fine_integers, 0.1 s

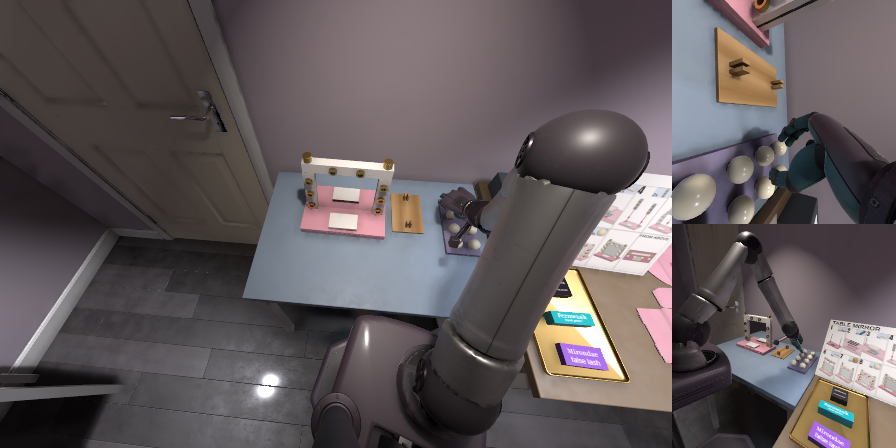R 592 -19 75, 49 -30 -82, 52 85 0, 44, tips 15 17 125, 24 76 126, 6 77 125, -10 40 66, -22 39 59. Base. Camera 6 179 745, 49 19 -85, 36 -93 0
59206,-1853,7457,6907,24534,-2184,4398,1459,1748,12461,2364,7632,12554,649,7660,12549,-1005,3998,6590,-2170,3896,5917,0,0,0

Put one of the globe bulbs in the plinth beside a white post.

59723,-2068,5283,6910,24539,-2186,4398,1469,1686,12461,2363,7637,12553,647,7663,12545,-1015,4035,6596,-2117,3901,5837,14,10,-2
